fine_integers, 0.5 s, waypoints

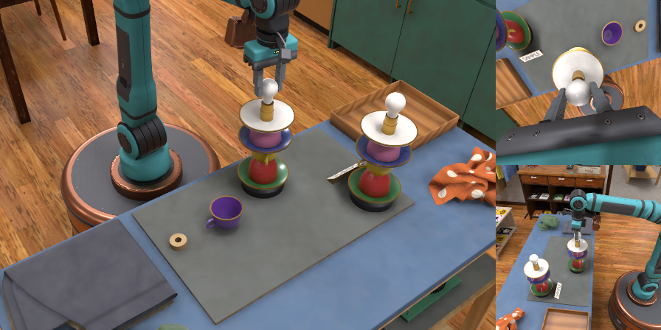R 631 132 312, 0 0 -100, 0 -100 0, 43. Camera 1503 -449 1022, -63 39 -67, 50 87 3
63083,13204,31230,-31410,4,-8,4334

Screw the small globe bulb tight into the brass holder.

63067,13086,31203,-30055,9177,0,3924
